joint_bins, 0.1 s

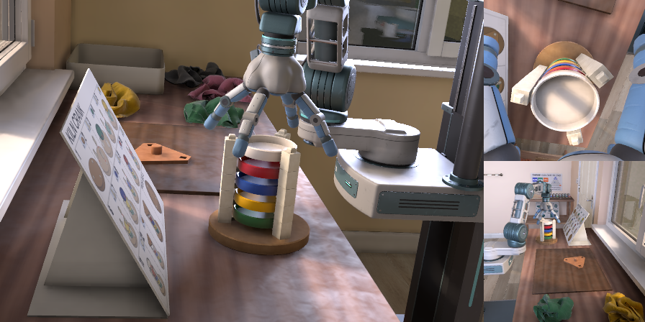R joints 4 -66 20 80 0 80 -85, 422 347 177, 0 0 -100, -84 55 0, 160, tips 0 -117 143, 121 0 140, 0 117 142, -120 0 140. Torso joints 465. Camera 650 1476 509, -15 -94 -31, -99 13 9

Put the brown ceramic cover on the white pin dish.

128 128 128 128 128 128 128 255 128 128 128 128 128 128 128 128 128 128 128 128 128
